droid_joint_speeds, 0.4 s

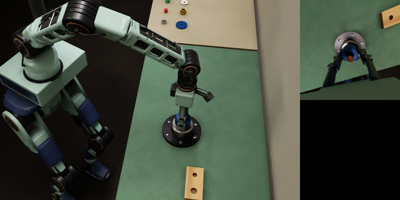R joints 7 46 33 89 -29 54 -164, 565 146 87, 1 0 -100, 34 -94 0, 58. Torso joints 395. Camera 887 -570 1138, -35 53 -77, 84 55 0

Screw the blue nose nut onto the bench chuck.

[-0.19, -0.07, -0.29, 0.00, 0.25, -0.07, 0.86, 0.67, -0.001]
